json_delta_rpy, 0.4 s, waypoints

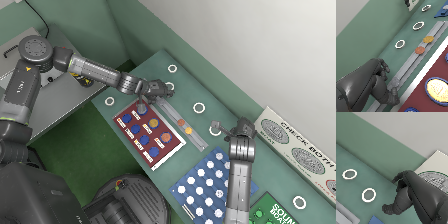R 644 -113 82, -4 24 -97, 99 16 0, 48, tips 15 4 124, 15 90 124, 6 43 74, -10 40 66, -21 39 59. L 536 202 24, 0 0 -100, -94 35 0, 31, tips 16 -15 107, 16 -79 108, 6 -43 74, -10 -41 66, -22 -40 59. Base. Camera 337 -203 911, 19 35 -92, 76 -64 -9

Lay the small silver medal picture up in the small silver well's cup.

{"right": {"position": {"x": 0.4, "y": -0.3, "z": -0.4}, "grip": 0.49, "thumb": {"thumb_x": -0.1, "thumb_y": -0.1, "thumb_z": -0.5}, "index": {"index_x": 0.0, "index_y": -0.1, "index_z": 0.0}, "middle": {"middle_x": 0.0, "middle_y": 0.0, "middle_z": -0.6}, "ring": {"ring_x": 0.0, "ring_y": -0.1, "ring_z": 0.0}, "little": {"little_x": 0.3, "little_y": 0.0, "little_z": -0.1}}, "left": {"position": {"x": 0.1, "y": 0.0, "z": -14.4}, "rotation": {"roll": -0.4, "pitch": 0.1, "yaw": 0.4}, "grip": 0.26, "thumb": {"thumb_x": 1.0, "thumb_y": -5.0, "thumb_z": -1.0}, "index": {"index_x": 1.0, "index_y": 5.0, "index_z": 0.0}, "middle": {"middle_x": 0.0, "middle_y": -0.5, "middle_z": -0.7}, "ring": {"ring_x": 0.0, "ring_y": 0.7, "ring_z": 0.9}, "little": {"little_x": 0.8, "little_y": 0.2, "little_z": 0.3}}, "base": {"forward": 0.1, "left": 0.1, "turn_left": 0.0}}
